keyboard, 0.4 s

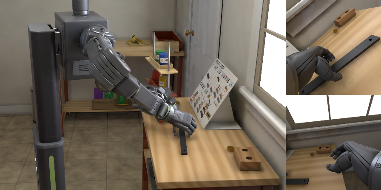R 169 584 1342, 25 71 66, 93 0 -36, 24, tips 13 21 104, 18 58 106, 3 58 105, -11 58 103, -23 60 91. L 192 771 1659, -2 99 -14, -99 0 11, 49, tips 12 -8 105, 17 -70 106, 3 -71 105, -10 -72 102, -23 -73 92. Base. Camera 796, 0 33 94, 100 -1 0

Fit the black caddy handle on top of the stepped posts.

L> f7
